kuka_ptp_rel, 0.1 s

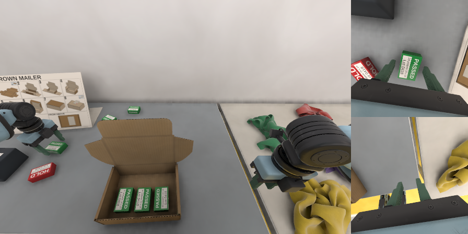R joints 108 66 -80 141 89 -94 75, 333 -254 132, 0 0 -100, 0 -100 0, 35. L joints 105 62 -91 59 91 -78 79, 541 576 29, 0 0 -100, 99 -14 0, 73. Torso joints 407. Base. Head 0 42. Camera 197 0 519, 74 0 -67, 0 -100 0

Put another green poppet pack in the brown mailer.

L: PTP_REL {A1 -0.13, A2 0.04, A3 0.01, A4 0.02, A5 0.01, A6 0.11, A7 -0.03}
